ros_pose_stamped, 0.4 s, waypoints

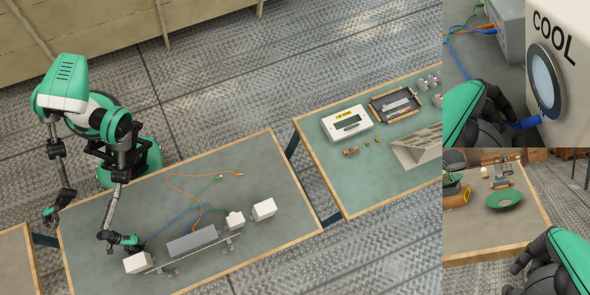R 596 56 167, 67 23 -71, 35 -94 3, 6, tips 15 32 125, 16 62 125, 6 44 74, -10 40 66, -21 39 59. L 546 490 28, 38 38 -84, 69 -72 -1, 7, tips 17 -31 106, 18 -63 108, 7 -44 74, -10 -41 66, -21 -39 59. Base. Camera 509 984 1948, -34 -14 -93, -37 93 -1
right_pose: {position: {x: 0.5957, y: 0.0564, z: 0.1669}, orientation: {x: -0.907, y: -0.171, z: -0.380, w: 0.054}}
right_gripper: {position: 0.0057}
right_thumb: {thumb_x: 0.0154, thumb_y: 0.0320, thumb_z: 0.1245}
right_index: {index_x: 0.0155, index_y: 0.0618, index_z: 0.1252}
right_middle: {middle_x: 0.0065, middle_y: 0.0436, middle_z: 0.0739}
right_ring: {ring_x: -0.0096, ring_y: 0.0402, ring_z: 0.0661}
right_little: {little_x: -0.0212, little_y: 0.0394, little_z: 0.0594}
left_pose: {position: {x: 0.5459, y: 0.4896, z: 0.0280}, orientation: {x: -0.891, y: -0.357, z: -0.258, w: 0.110}}
left_gripper: {position: 0.0074}
left_thumb: {thumb_x: 0.0174, thumb_y: -0.0310, thumb_z: 0.1064}
left_index: {index_x: 0.0177, index_y: -0.0631, index_z: 0.1078}
left_middle: {middle_x: 0.0067, middle_y: -0.0435, middle_z: 0.0738}
left_ring: {ring_x: -0.0100, ring_y: -0.0405, ring_z: 0.0659}
left_little: {little_x: -0.0212, little_y: -0.0394, little_z: 0.0591}
base: {forward: 0.0000, left: 0.0000, turn_left: 0.000}

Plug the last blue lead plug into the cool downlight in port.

right_pose: {position: {x: 0.5957, y: 0.0566, z: 0.1675}, orientation: {x: -0.909, y: -0.176, z: -0.375, w: 0.051}}
right_gripper: {position: 0.0056}
right_thumb: {thumb_x: 0.0153, thumb_y: 0.0320, thumb_z: 0.1245}
right_index: {index_x: 0.0154, index_y: 0.0617, index_z: 0.1252}
right_middle: {middle_x: 0.0064, middle_y: 0.0436, middle_z: 0.0732}
right_ring: {ring_x: -0.0096, ring_y: 0.0402, ring_z: 0.0662}
right_little: {little_x: -0.0209, little_y: 0.0394, little_z: 0.0594}
left_pose: {position: {x: 0.5453, y: 0.4922, z: 0.0279}, orientation: {x: -0.891, y: -0.357, z: -0.258, w: 0.109}}
left_gripper: {position: 0.0022}
left_thumb: {thumb_x: 0.0174, thumb_y: -0.0360, thumb_z: 0.1064}
left_index: {index_x: 0.0178, index_y: -0.0579, index_z: 0.1075}
left_middle: {middle_x: 0.0066, middle_y: -0.0440, middle_z: 0.0735}
left_ring: {ring_x: -0.0101, ring_y: -0.0408, ring_z: 0.0660}
left_little: {little_x: -0.0209, little_y: -0.0394, little_z: 0.0591}
base: {forward: 0.0002, left: -0.0003, turn_left: 0.000}
